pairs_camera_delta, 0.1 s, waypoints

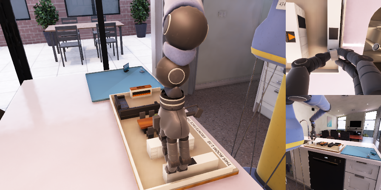R 80 185 577, 5 91 41, 26 39 -88, 11, tips 0 -18 176, 15 17 178, -15 15 177. Base. Camera 515, -3 -89 -45

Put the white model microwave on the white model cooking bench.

position x=+1 y=-5 z=-2 rotation rx=-0.7 ry=+1.4 rz=-0.5 grip=-10 thumb thumb_x=+0 thumb_y=+5 thumb_z=-2 index index_x=+0 index_y=-8 index_z=-3 middle middle_x=+0 middle_y=-4 middle_z=-1 | base forward=+0 left=+0 turn_left=+0.0
